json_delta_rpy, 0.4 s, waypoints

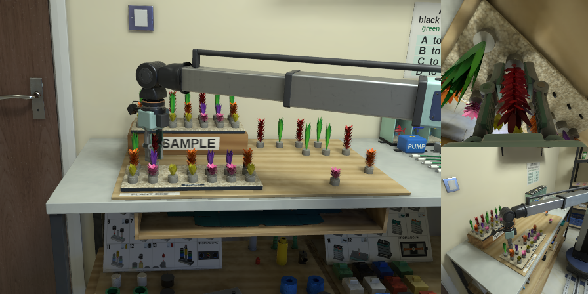R 888 -490 63, 0 0 -100, -70 -71 0, 25. Base. Camera 836 690 445, -11 -95 -29, -99 11 3

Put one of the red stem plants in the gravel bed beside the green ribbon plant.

{"arm": {"position": {"x": -0.2, "y": 0.0, "z": -5.8}, "rotation": {"roll": 0.0, "pitch": 0.3, "yaw": 0.0}, "grip": 0.46}, "base": {"forward": -0.6, "left": 0.0, "turn_left": 0.0}}
